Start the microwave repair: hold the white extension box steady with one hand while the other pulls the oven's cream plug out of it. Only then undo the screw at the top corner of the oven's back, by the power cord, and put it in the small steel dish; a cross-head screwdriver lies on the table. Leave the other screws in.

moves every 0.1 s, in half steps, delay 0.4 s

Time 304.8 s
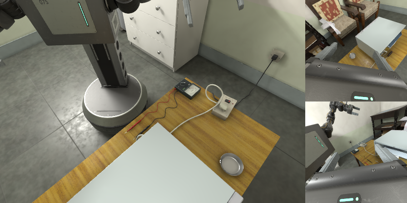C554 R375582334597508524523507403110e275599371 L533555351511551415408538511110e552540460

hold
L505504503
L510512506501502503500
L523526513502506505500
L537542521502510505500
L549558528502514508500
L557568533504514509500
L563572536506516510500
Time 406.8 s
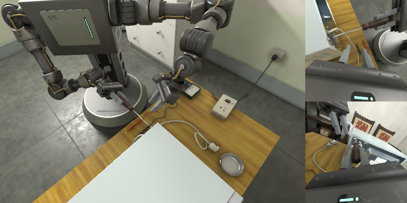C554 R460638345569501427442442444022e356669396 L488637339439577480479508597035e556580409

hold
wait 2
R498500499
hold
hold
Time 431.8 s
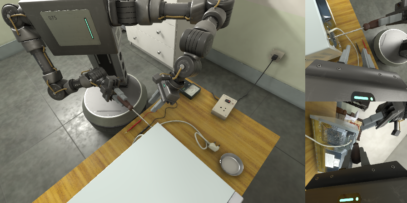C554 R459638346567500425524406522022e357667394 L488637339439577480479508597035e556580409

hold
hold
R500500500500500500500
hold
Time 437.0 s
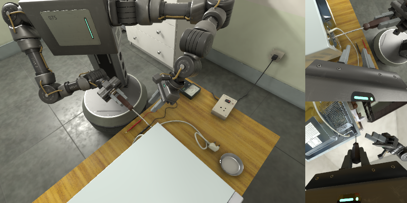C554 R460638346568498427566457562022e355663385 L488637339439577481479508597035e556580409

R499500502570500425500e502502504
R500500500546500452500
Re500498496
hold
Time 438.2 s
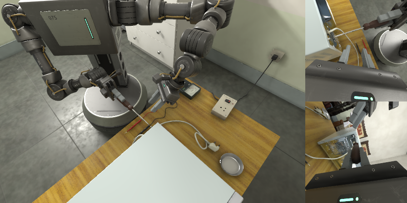C554 R459638346567500426496400496022e357667393 L488637339439577481479508597035e556580409

R502498497491500508500
R501498498477500524500
R501500498460500542500
R501500498441500559500
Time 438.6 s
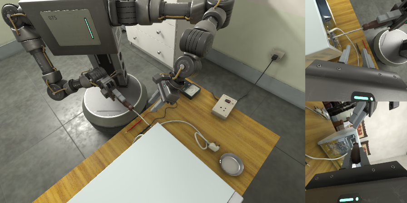C554 R460638346567500426496400496022e357667393 L488637339439577480479508597035e556580409

R502500497431500569500
R504498498428500574500
R504498498427500576500
R504498498427500576500
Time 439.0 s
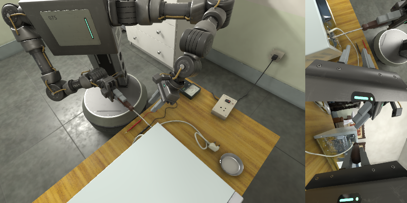C554 R460638345567500426513402512022e357665390 L488637339439577480479508597035e556580409

R505498496425500575500
R505500496425500575500
R505500496424500577500
R505498496427500576500
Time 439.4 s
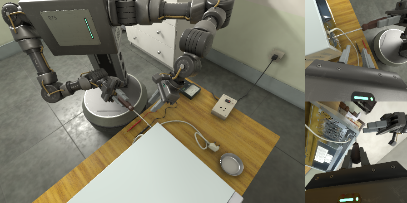C554 R460638345567498426557437553022e356661383 L488637339439577480479508597035e556580409

R505498496427500576500
R505500496424500577500
R505500496425500575500
R505500496424500577500
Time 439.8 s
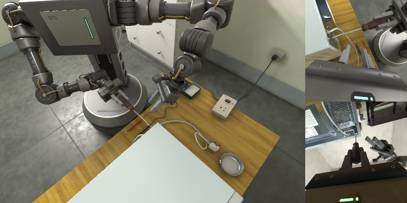C554 R461638345569497427573508568022e355655376 L488637339439577480479508597035e556580409

R505500496424500577500
R506500494425500575500
R506500494424500577500
R504500493427500576500
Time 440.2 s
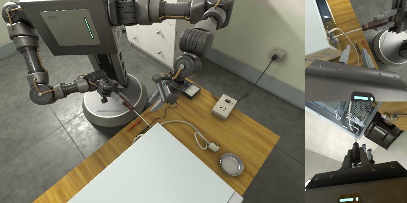C554 R461638345570498429549574546022e356648369 L488637339439577480479508597035e556580409

R504500493440500560500
R506500494468500532500
hold
hold
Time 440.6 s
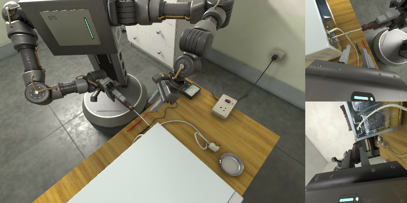C554 R461638345571500429499600499022e357640363 L488637339439577480479508597035e556580409

hold
R496500502
R492500507505500496500e486526513
R494498506529500468500e471568539
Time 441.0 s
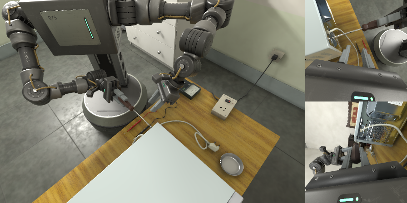C554 R461638345571501429472592474022e359636361 L488637339439577480479508597035e556580409

R498498503558500439500e472576549
R497500501573500424500
R499498502575500421500
R500498500575500421500
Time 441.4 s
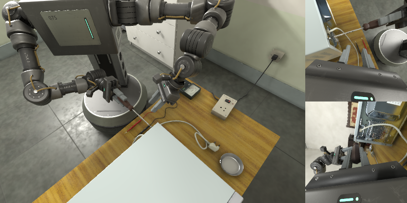C554 R460638346571501429475594477022e358638362 L488637338439577481479508597035e556580409

R498498499574500422500e494536535
R498500499576498423500
R499500502576498423500e499534538
R499498502575500421500
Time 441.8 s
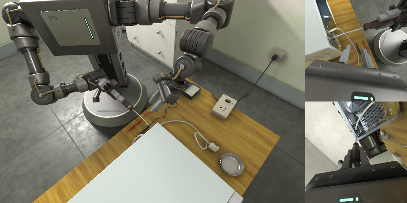C554 R460638346570499429529592527022e354652372 L488637339439577481479508597035e556580409

R499498502575500421500e507532545
R500500500577500422500
R498500499576500423500
R498500499577500422500e510526547
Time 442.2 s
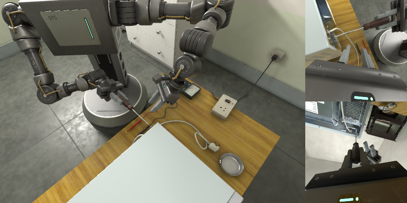C554 R460638346570498428567537564022e353659380 L488637339439577481479508597035e556580409

R498500499575500421500e508514526
R500500500574500422500e506502506
R500500500574500422500e505496496
R499498502577500422500e503498499
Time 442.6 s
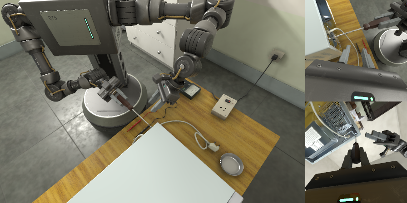C554 R459638346568498427566459562022e355666391 L488637339439577481479508597035e556580409

R499500502577500422500e503500499
R500500500577500422500e500498496
R500500500574500422500e499498497
R500500500575500421500e498498499
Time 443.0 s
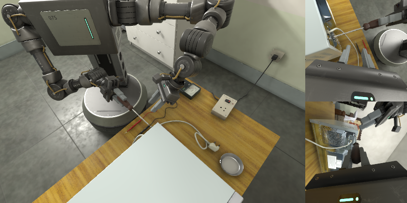C554 R459638346567499426525406524022e357668394 L488637339439577480479508597035e556580409

R499500502577500422500e497502501
R500500500577500422500e498504503
R500500500571500428500e496504502
R500500500546500452500
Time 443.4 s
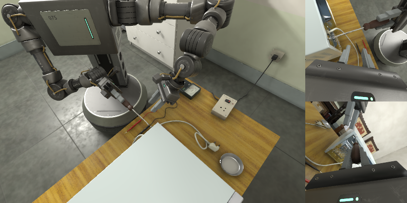C554 R459638346567501426469410471022e357667393 L488637339439577481479508597035e556580409

hold
R500500500502500497500
R500498500
hold
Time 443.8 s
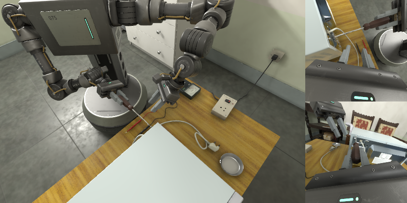C554 R459638346568503427433462436022e357668394 L488637339439577481479508597035e556580409

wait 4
R500498500
R503498499
R504498498
R503500495
R503500495
R503500495
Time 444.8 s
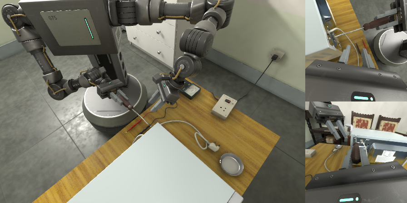C554 R460638346568503427432467435022e357668394 L488637339439577480479508597035e556580409

R503500495492500509500
R503500495477500524500
R503500495457500543500
R503500495440500560500
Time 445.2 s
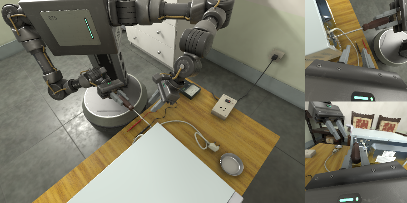C554 R460638346568502427432467435022e357668394 L488637339439577480479508597035e556580409

R503500495430500571500
R503500495424500577500
R503498495423500578500
R505498496424500577500
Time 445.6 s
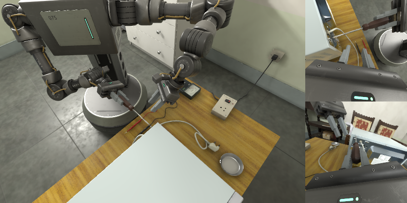C554 R460638346568502427442440445022e357666390 L488637339439577480479508597035e556580409

R505498496424500577500
R505498496423500578500
R503498495423500578500
R503500495424500577500
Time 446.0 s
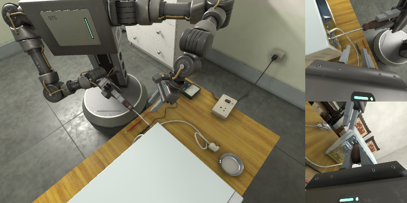C554 R460638346567501426480404481022e356663385 L488637339439577480479508597035e556580409

R502500497424500577500
R503498499424500577500
R504498498427500576500
R504498498428500574500
